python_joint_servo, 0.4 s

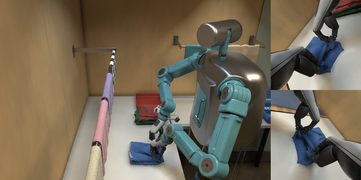R joints 59 29 -104 114 20 -64 77, 330 -36 57, -15 -1 -99, 88 46 -13, 0, tips 16 42 122, 21 57 124, 4 54 123. L joints 24 36 -63 119 15 -70 46, 328 89 58, -14 0 -99, -90 42 13, 0, tips 15 -42 123, 22 -55 125, 5 -56 124. Torso joints 389. Base. Camera 453 1142 986, 1 -89 -45, -100 -1 0
right.servo_j([1.028, 0.512, -1.810, 1.988, 0.348, -1.120, 1.338])
right.gripper.move(0.000)
right.move_thumb(0.016, 0.042, 0.122)
right.move_index(0.021, 0.057, 0.124)
right.move_middle(0.004, 0.054, 0.123)
left.servo_j([0.411, 0.627, -1.105, 2.075, 0.263, -1.225, 0.799])
left.gripper.move(0.000)
left.move_thumb(0.015, -0.042, 0.123)
left.move_index(0.022, -0.055, 0.125)
left.move_middle(0.005, -0.056, 0.124)
torso.move(0.389)
base.move(0.000, 0.000, 0.000)

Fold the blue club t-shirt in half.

right.servo_j([0.998, 0.504, -1.817, 1.952, 0.326, -1.094, 1.340])
right.move_thumb(0.017, 0.056, 0.116)
right.move_index(0.020, 0.046, 0.120)
right.move_middle(0.004, 0.051, 0.122)
left.servo_j([0.402, 0.629, -1.130, 2.039, 0.250, -1.175, 0.815])
left.move_thumb(0.017, -0.056, 0.117)
left.move_index(0.020, -0.043, 0.120)
left.move_middle(0.005, -0.052, 0.122)
base.move(0.000, 0.000, -0.001)
